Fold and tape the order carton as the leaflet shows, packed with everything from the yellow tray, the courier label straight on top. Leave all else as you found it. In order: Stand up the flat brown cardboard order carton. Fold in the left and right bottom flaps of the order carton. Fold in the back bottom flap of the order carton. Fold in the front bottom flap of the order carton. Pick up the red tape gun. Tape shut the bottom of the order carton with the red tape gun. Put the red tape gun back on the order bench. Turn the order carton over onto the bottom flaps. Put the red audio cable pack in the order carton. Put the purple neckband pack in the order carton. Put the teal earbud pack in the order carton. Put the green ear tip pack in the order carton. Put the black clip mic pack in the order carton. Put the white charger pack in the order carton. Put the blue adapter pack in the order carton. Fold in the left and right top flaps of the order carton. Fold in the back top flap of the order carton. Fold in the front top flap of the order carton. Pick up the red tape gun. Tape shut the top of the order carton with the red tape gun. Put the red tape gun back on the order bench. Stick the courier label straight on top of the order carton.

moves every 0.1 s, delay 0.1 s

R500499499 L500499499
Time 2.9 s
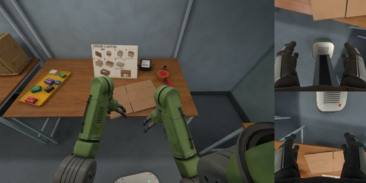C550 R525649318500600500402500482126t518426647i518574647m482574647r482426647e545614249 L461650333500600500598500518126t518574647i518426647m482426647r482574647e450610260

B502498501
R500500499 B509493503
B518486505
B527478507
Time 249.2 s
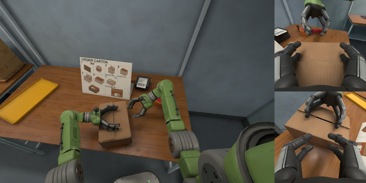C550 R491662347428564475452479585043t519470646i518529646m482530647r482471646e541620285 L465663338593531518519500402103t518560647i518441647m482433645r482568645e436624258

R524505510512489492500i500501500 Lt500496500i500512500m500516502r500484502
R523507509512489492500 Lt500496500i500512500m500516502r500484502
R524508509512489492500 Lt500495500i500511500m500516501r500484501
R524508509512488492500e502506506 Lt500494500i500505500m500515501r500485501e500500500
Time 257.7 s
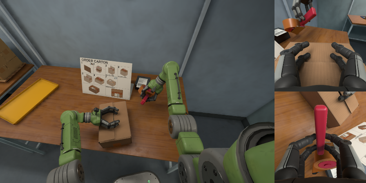C550 R510655370450585487423463552015t518485645i518516646m482516646r482485646e543616301 L465664338594530518518500402060t518538646i518462647m482462647r482538647e436626258

R471471509490511511500
R470471509490511511500 Lm500503500
R469472510489510511500
R468474510488509510500
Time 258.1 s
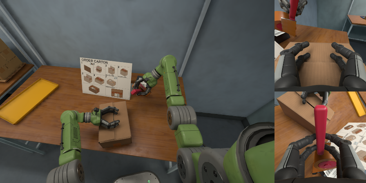C550 R497643374434573483440462571015t518485645i518516646m482516646r482485646e542608307 L465664338594530517518500402060t518538646i518462647m482462646r482538647e436626258

R466476510486509510500 Lm500503500
R464478510486508510500
R464479510486508510500
R465478510487508510500
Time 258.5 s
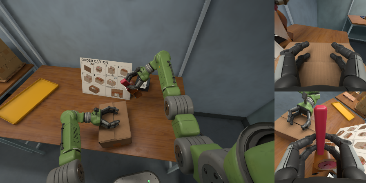C550 R480632379421556477456474586015t518485645i518516646m482516646r482485646e537599317 L465664338594530517518500402060t518538646i518462647m482462646r482538647e436626258

R466477509487508510500
R467475508487509511500 Lm500502500r500492499
R468475508487509511500
R468474507488508511500
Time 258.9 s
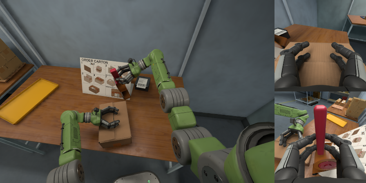C550 R467622382411540477469486594015t518485645i518516646m482516646r482485646e534595320 L465664338594530517518500402060t518538646i518462647m482462646r482538647e436626258

R467475506488508511500e489501502
R469478505488508511500e494505500 Lm500502501e500499500
R481486503492505507500e494503501
Re498500501
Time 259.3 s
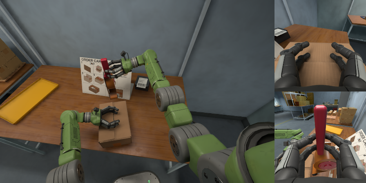C550 R453612385404522481481500598015t518485645i518516646m482516646r482485646e529594322 L465664338594530517518500402060t518538646i518462647m482462647r482538646e436626258

hold
hold
hold
hold
R500499499t500525487m500460474
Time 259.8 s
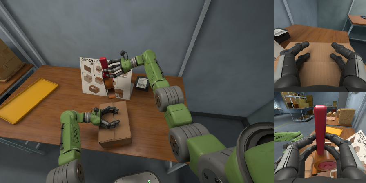C550 R453611385404521482481501598015t518485645i518516646m482516646r482485646e529594321 L465663338594530518519500402060t518538646i518462647m482462647r482538646e436625258

Lm500501500
hold
R500499499501500501500
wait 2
R502519497501500500500
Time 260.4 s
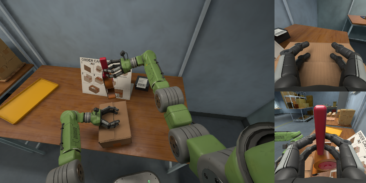C550 R453611385404521482481500598015t518485645i518516646m482516646r482485646e529595321 L465663338594530518519500402060t518538646i518462647m482462647r482538646e436625258

R503538494502500500500
R502542494 Lm500501500
R501532494
R502519487498500500500
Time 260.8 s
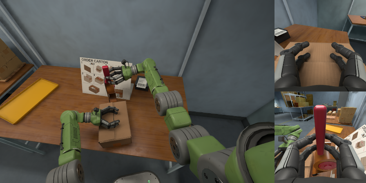C550 R453626383404521482481498598015t518485645i518516646m482516646r482485646e529600320 L465663338594530518518500402060t518538646i518462647m482462647r482538646e436625258

R504507481495500499500
R503500484492500498500 Lr500492500
R502498490490500498500t500527486i500464479
R501492495492500499500i500466480r500536477
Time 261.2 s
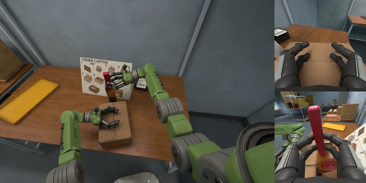C550 R454629377404521481482506598015t517483646i518514645m482518646r482487646e530605315 L465663338594530518518500402060t518538646i518462647m482462646r482538647e436625258

R500485498
R500479498t502529485r500534478
R500478497 Lm500499500
R500484495501499500500
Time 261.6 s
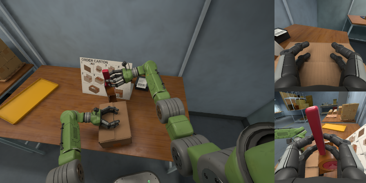C550 R455623377404521481482508598015t517483646i518514645m482519646r482488646e531604313 L465663337594530517518500402060t518538646i518462647m482463646r482538647e436625258

R501489493505499501500
R501492493507500502500
R501492493507500502500
R501492492508500502500
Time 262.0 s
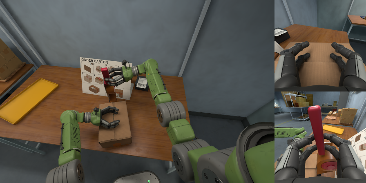C550 R455618375404521483482496598015t517483646i518514646m482518646r482486646e531605311 L465663337594530517518500402060t518538646i518462647m482462646r482538647e436625258

R502491491509500502500
R502491490509500502500m500459474r500537476 Lr500493499
R502492488510500502500 Lm500500501
R505496475513499503500
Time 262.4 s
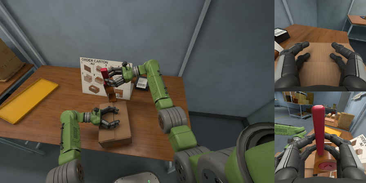C550 R456615371403521486482482597015t518484646i518515646m482516645r482484646e532609306 L465663338594530517518500402060t518538646i518462647m482462646r482537647e436625258

R508501460516499503500e509520459 Le500503500
R509506455516500503500e510522454
R507508458513499503500e509520458
R505509469505499501500e506513471
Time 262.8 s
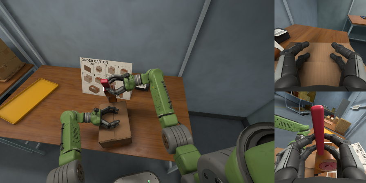C550 R459616355402520491484460590015t518484646i518515646m482516645r482485646e536617290 L465663338594530518519500402060t518538646i518462647m482462647r482537646e436625258

R504507480497499500500e504504482 Le500502501
R503506485 Lm500501500r500495500
R503505487 L500504499
R502504492 L500497499
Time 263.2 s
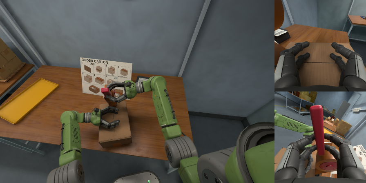C550 R460618346402519491484459590015t518484646i518515646m482517646r482486646e538620279 L465664338594530518519500402060t518538646i518462647m482461647r482537647e436626259

L497489498500500502500
L481485496499500507500r500500499
L464488492498500512500r500504500
R500504498 L456494491498500509500r500505500
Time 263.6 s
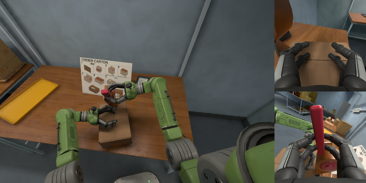C550 R461617345402518490483459590015t518484646i518515646m482517646r482486646e538621277 L459660336591537517519500402060t518538646i518462647m482462647r482533646e436624257

L458501491
R500503500497500499500 L473511494r500502500
R501503498 L491519498
R503504487498500499500 L500514500
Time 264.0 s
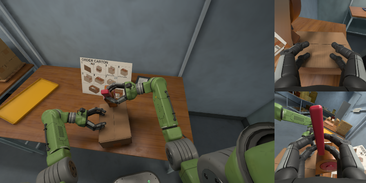C550 R461617345402519490483459590015t518484646i518515646m482517646r482486646e539621277 L446663333589542517519500402060t518538646i518462647m482462647r482537646e431621259

R506505474499500499500 L501506498
R507506467500500500500
R506506465500500500500 Lm500498500
R506507465500499500500
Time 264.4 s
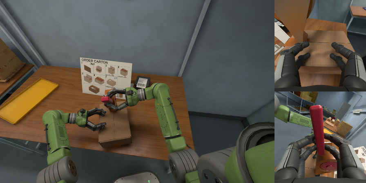C550 R463618332402519492484456588015t518484646i518515646m482517646r482486646e541623265 L445664334589542517519500402060t518538646i518462647m482462647r482537646e430622260

R506506466 Lr500501501
R504505478
R501504492498500499500 Lm500498500
L501506499
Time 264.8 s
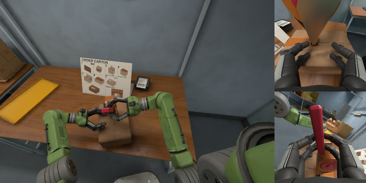C550 R465619323402518491484454588015t518484646i518515646m482517646r482486646e543624256 L445664334589542517519500402060t518538646i518462647m482462646r482537646e430622261

Lr500502501
hold
L501506500 B499500500
L500506501m500499501 B497500500
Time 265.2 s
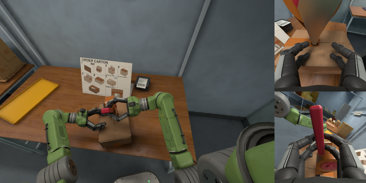C550 R465619323402518492484454587015t518484646i518515646m482517646r482486646e543624255 L445664335589542517519500402060t518538646i518462647m482462646r482538646e430622261

L500506503r500501501 B495500500
R500504500i499465481m499459475r499536478 L500506505 B493500500
L500506506 B491500500
L500506508m500497501 B489500500
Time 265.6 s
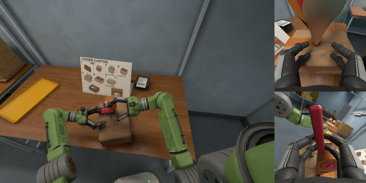C550 R465619323402518492484454587015t518484646i518515646m482517646r482486646e543624255 L445663337589542517519500402060t518538646i518462647m482463647r482539647e429622263

L499506509 B488500500
L499506510r500500501 B486500500
L499506512 B485500500
L499506513m500497500r500501500 B485500500
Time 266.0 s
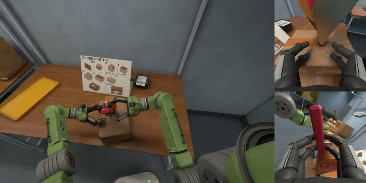C550 R465619323402518492484454587015t518484646i518515646m482517646r482486646e543624256 L444663342589542517519500402060t518538646i518462647m482462647r482538647e427621267

L499506513 B485500500
L498506513m500498500 B484499500
L498506514 B484499500
L499506513 B484500500
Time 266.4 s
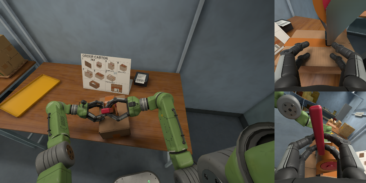C550 R465619323402518492484454587015t518484646i518515646m482517646r482486646e543624256 L442663349589541517519500402060t518538646i518462647m482461647r482537647e424620274

L499506512 B485500500
L499506511 B486500500
Rt501529484i499466481m499459474r499536477 L499506510r500503501 B487500500
Ri499466481m499459474r499536477 L499506509m500500501 B488500500
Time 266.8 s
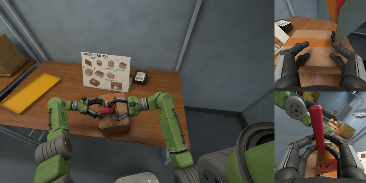C550 R465619323402518492484454587015t518484646i518515646m482517646r482486646e543624256 L441663355589542517519500402060t518538646i518462647m482460647r482536646e422618280

Ri499466481m499459474r499536477 L500506507 B490500500
Ri499466481m499459474r499536477 L500506506m500501500r500505500 B492500500
Ri499466481m499459474r499536477 L501506504 B494500500
Ri499466481m499459474r499536477 L501506502m500502500 B496500500
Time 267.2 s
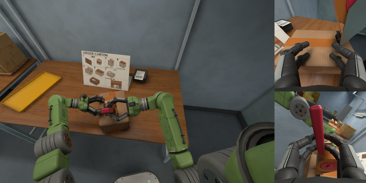C550 R465619323402518492484454587015t518484646i518515646m482517646r482486646e543624255 L440663359589542517519500402060t518538646i518462647m482460647r482536647e420616283

Ri499466481m499459474r499536478 Lr500506500
Lr500506501
Ri499466481m499459474r499536477 Lm500502500
Ri499466481m499459474r499536477
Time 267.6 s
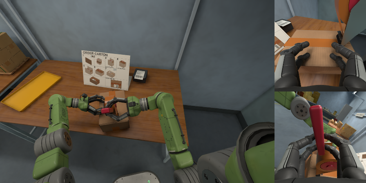C550 R465619323402518492484454587015t518484646i518515646m482517646r482486646e543624255 L440663360589542518519500402060t518538646i518462647m482461647r482537646e420615284

Ri499466481m499459474r499536478
Ri499466481m499459474r499536478
Ri499466481m499459474r499536478
Ri499466481m499459474r499536478
Ri499466481m499459474r499536478 Lr500506501
Ri499466481m499459474r499536478 Lm500502500
R500499500500500500500i499466481m499459474r499536478 L500500500500500500500
R502502489503500501500i499466481m499459474r499536478 L500502500
R505509471506500501500i499465481m499459474r499537477 L501505499
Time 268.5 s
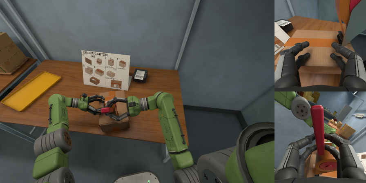C550 R465618322402518492484452586015t518484646i518515646m482517645r482485646e543624254 L440663360589542517519500402060t518538646i518462647m482463647r482540647e420615284

R507510463506500501500i499465481m499459475r499537477 L501506497m500499500r500502500
R506507468503500500500i499465481m499459474r499537477e508504470 Lr500501500e500501500
R503505480i499465481m499459474r499537477e505507482 Lr500501500e500500500
R501504491i499465481m499459474r499537477e502506493 L501506498r500501500e501500500
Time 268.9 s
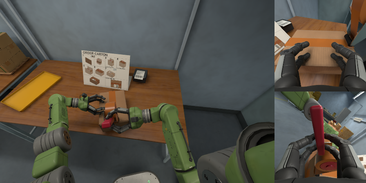C550 R467620309402518494485444582015t518484646i518515646m482517645r482486646e546624241 L440663360589541518520500402060t518538646i518462647m482462646r482540647e419614285

R501505492503499501500i499466481m499459475r499537478 Lr500501500
R502509485510500502500i499466481m499459475r499536478
R503509481512500502500i499465481m499459475r499537478 Lr500499500
R503507483511499502500i499465481m499459474r499537477 Lm500499501
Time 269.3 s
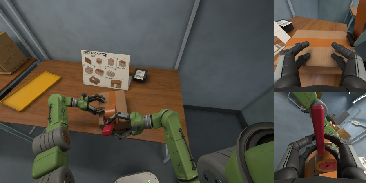C550 R468622304401516496487436576015t518484646i518515646m482517645r482486646e548625234 L440663360589541518520500402060t518538646i518462647m482463646r482541646e419613285

R502504486510499502500i499465481m499459474r499537477 Lm500499501r500498501
R502503487510500502500i499464480m499460475r499538477 Lr500498501
R503505486509500502500i499463479m499461475r499539476 Lr500497500
R503509484506500501500 Lm500499500
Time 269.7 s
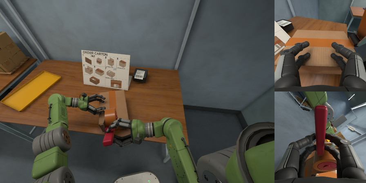C550 R469625298401514498488425565015t519485645i518516646m482515645r482484646e551625226 L440663360589541518520500402060t518538646i518462647m482463647r482540647e419613285

R502513487503500501500 Lr500496500
R501518494 Lm500499500
R499515502503499501500 Lr500496500
R499504507507499501500 Lr500496500
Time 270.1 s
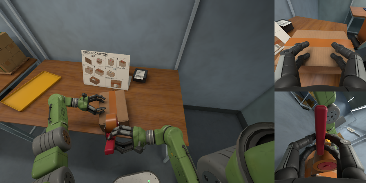C550 R470631293401513498489423562015t519485645i518516646m482515645r482484646e552624220 L440663360589541518520500402060t518538646i518462647m482462647r482540647e419613285

R499498507510500502500
R499498505511500502500t500527485i499463480m499462476r499540476 Lr500495500
R499502503509500502500
R500508502506500501500
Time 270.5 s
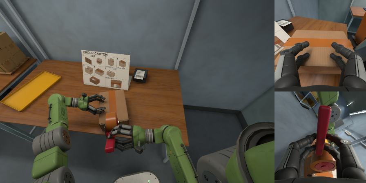C550 R470632295401511499490416554015t520486645i518517647m482513645r482482646e552626222 L440663360589541518520500402060t518538646i518462647m482459647r482536647e419613285

R500511502 Lm500503500
R500513502 Lm500504500r500501500
R500513502t499525486i499462478m499464476r499541476
R500513502 Lm500505500
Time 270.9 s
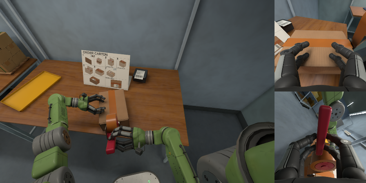C550 R470637296401511499490416553015t520486645i518518647m482513645r482482646e552627222 L440663360589541518520500402060t518538646i518462647m482459647r482535646e419613285

R500509502 Lr500502500
R500504502 Lm500506500r500503501
Lm500506500
Lm500506500r500504501
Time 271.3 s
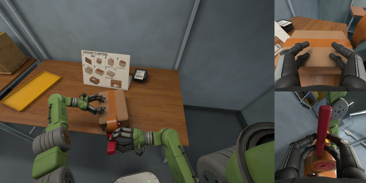C550 R470640296401511499490416553015t520486645i518518647m482513645r482482646e552628222 L440663360589541518520500402060t518538646i518462647m482460647r482535646e419613285

hold
R500498500501500500500 Lr500505501
R500498499496500499500e501503499 Lm500505499r500506501
R501498495494500499500
R502497489494500499500i500461477 Lr500507501
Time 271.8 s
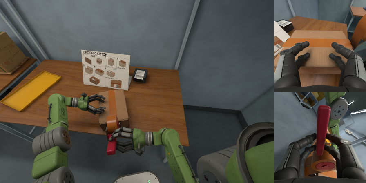C550 R470640295401512499489418556015t519486645i518517647m482514645r482483646e552628222 L440662360589541518520500402060t518538646i518462647m482462647r482535646e419613285

R502484489495500499500
R501465496497500500500 Lm500503500r500507501
R499455506497500500500 L502496496
R497455515495500499500 L502482497500501501500i500501500m500504500r500505501
